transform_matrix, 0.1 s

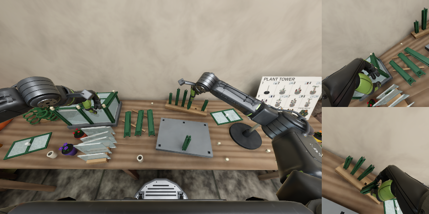R 582 -190 183, 1 1 -100, 99 -17 1, 5, tips 15 33 125, 15 62 125, 7 45 63, -10 42 56, -22 42 51. L 421 302 264, 0 0 -100, -100 0 0, 12, tips 15 -33 124, 24 -61 125, 6 -60 125, -10 -40 66, -21 -39 59. Base. Head 0 49. Camera 101 1 647, 66 0 -75, 0 -100 0
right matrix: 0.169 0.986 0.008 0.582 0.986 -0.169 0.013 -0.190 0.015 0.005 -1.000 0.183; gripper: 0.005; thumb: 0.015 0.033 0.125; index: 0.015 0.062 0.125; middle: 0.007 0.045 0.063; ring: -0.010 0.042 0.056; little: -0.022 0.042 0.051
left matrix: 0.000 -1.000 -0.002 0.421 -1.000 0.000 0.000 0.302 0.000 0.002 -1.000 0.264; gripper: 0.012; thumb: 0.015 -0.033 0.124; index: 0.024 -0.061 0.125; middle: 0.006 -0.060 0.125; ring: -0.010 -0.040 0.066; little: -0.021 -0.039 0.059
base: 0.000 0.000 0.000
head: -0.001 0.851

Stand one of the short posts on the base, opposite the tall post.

right matrix: 0.159 0.987 -0.005 0.535 0.987 -0.159 0.011 -0.170 0.010 -0.007 -1.000 0.176; gripper: 0.000; thumb: 0.017 0.054 0.117; index: 0.018 0.044 0.119
left matrix: 0.000 -1.000 -0.001 0.421 -1.000 0.000 0.001 0.302 -0.001 0.001 -1.000 0.264; index: 0.024 -0.060 0.125; middle: 0.007 -0.060 0.125; little: -0.021 -0.039 0.060
